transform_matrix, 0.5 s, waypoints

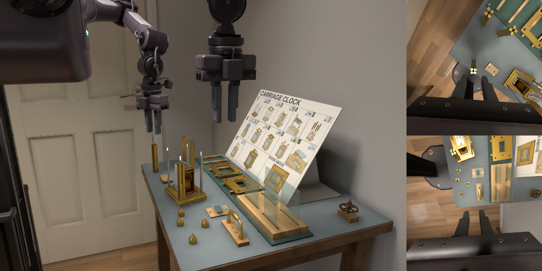R 393 -204 283, 0 0 -100, 100 0 0, 20. L 307 205 157, 0 -1 -100, 56 -83 0, 30. Base. Camera 168 -739 411, 30 91 -28, 95 -32 0
right matrix: 0.001 1.000 0.000 0.393 1.000 -0.001 0.005 -0.204 0.005 0.000 -1.000 0.283; gripper: 0.020
left matrix: 0.832 0.556 -0.001 0.307 0.556 -0.831 -0.005 0.205 -0.004 0.004 -1.000 0.157; gripper: 0.030
base: 0.000 0.000 0.000

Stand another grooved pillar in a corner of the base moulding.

right matrix: 0.001 1.000 0.000 0.393 1.000 -0.001 0.006 -0.205 0.006 0.000 -1.000 0.283
left matrix: 0.829 0.560 -0.002 0.307 0.560 -0.829 -0.001 0.208 -0.002 -0.001 -1.000 0.093
